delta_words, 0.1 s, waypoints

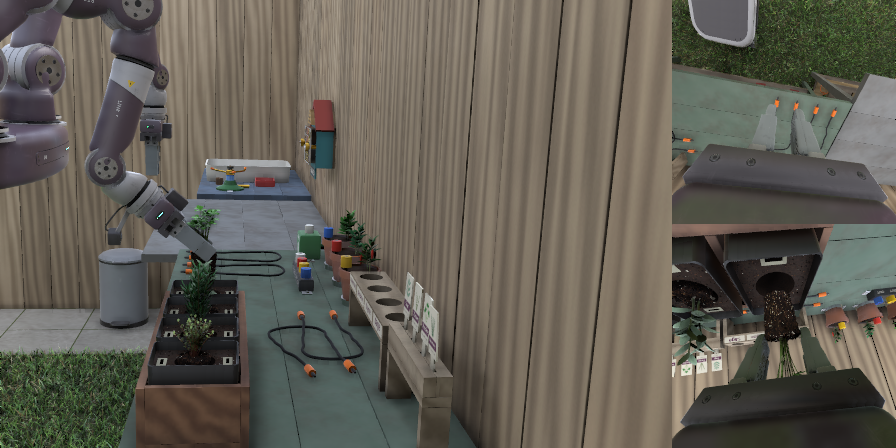R -225 306 1307, 72 65 22, -29 0 96, 45. L -440 232 1814, 0 100 0, -14 0 99, 24. Base. Camera 495, 1 19 98, 100 -4 0

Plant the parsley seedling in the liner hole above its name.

R left 1 down 17 near 1 tipright 1 close 1 L near 1 B500500500
